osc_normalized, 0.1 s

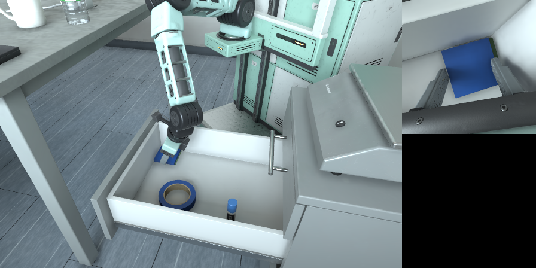R 657 112 34, 14 -43 -89, -75 -63 19, 66. Camera 918 763 656, -41 -67 -61, -85 52 0

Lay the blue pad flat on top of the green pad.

[-0.005, -0.009, -0.002, 0.000, 0.000, 0.000, -0.20]
